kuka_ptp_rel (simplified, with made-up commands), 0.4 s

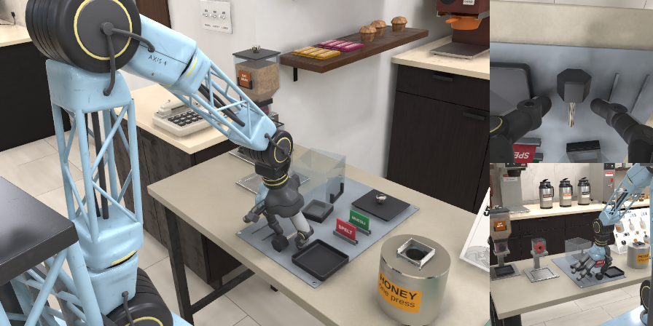R joints 18 0 13 137 -2 31 -84, 506 -45 28, 21 -3 -98, 17 99 0, 51, tips 0 -39 176, 30 123 158, 0 36 178, -30 125 157. Torso joints 254. Base. Camera -205 -549 697, 66 59 -47, 64 -77 -6

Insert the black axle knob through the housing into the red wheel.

PTP_REL {A1 -0.16, A2 -1.45, A3 0.03, A4 1.65, A5 0.55, A6 -0.24, A7 -0.21}
GRIP(52.2)
